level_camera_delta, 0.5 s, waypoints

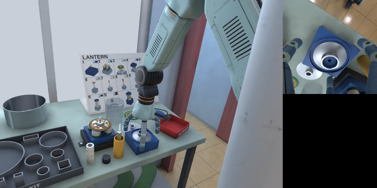R 47 457 619, 0 100 0, -86 0 -51, 134, tips 0 -75 147, 65 37 146, -65 37 147. Camera 503, 4 41 91, 99 -10 0

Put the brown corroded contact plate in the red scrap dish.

R497430500500500500461t500515500i479488501m520488500
